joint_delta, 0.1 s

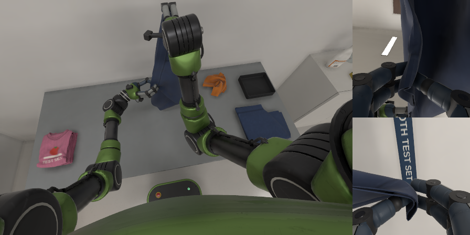R joints -23 28 134 -19 -115 8, 629 -80 699, 100 0 -5, 5 0 100, 0, tips 0 -5 141, 12 8 145, -12 7 144. L joints -1 13 67 113 -58 169, 588 -2 394, -8 -95 29, 100 -8 1, 0, tips 0 4 140, 12 -8 144, -12 -8 144. Torso joints 842. Base. Camera 97 -11 1027, 43 -8 -90, -18 -98 0

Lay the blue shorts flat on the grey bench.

R505493505505502499500t500518490i500483492m500484492 L517494529470496491500t500485492i500514494m500515493 B500500500
